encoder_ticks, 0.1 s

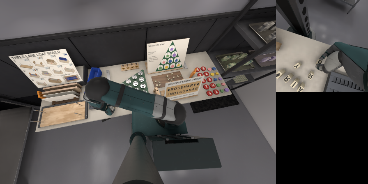R joints -76 62 100 27 -89, 195 389 21, 55 -28 -79, -79 12 -60, 6, tips 16 32 124, 16 61 125, 7 45 63. Torso joints 827. Base. Head -3 68. Camera -3 170 893, 37 -2 -93, -5 -100 0
1188,2754,3185,2355,1035,6,16,32,124,16,61,125,7,45,63,827,0,0,2048,2018,2822

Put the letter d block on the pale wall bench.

1188,2755,3185,2355,1035,6,16,30,124,16,61,125,7,45,63,827,0,0,2048,2017,2821
